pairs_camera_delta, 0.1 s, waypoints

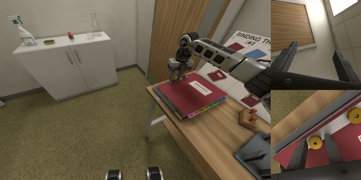R 229 -65 557, 1 71 71, 100 -4 3, 33. L -401 -130 163, 39 -92 4, -21 -13 -97, 70. Base. Camera 413, 0 -71 -71

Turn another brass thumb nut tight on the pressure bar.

R: position x=-1 y=-1 z=+0 rotation rx=+0.0 ry=-39.7 rz=-39.3 | L: position x=+0 y=+0 z=-1 rotation rx=-0.1 ry=-0.1 rz=+0.0 | base forward=+0 left=+0 turn_left=+0.0
